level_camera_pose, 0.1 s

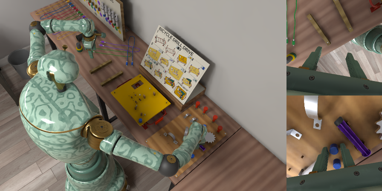R 270 1328 545, 0 100 0, 99 0 15, 30. L -316 1122 1088, 0 100 0, -11 0 -99, 60. Base. Camera 1349, 0 83 56, 100 0 0
R567832386500600500599500515030 L421781522500600500489500401060 B500500500

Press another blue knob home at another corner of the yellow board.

R567833386500600500599500515030
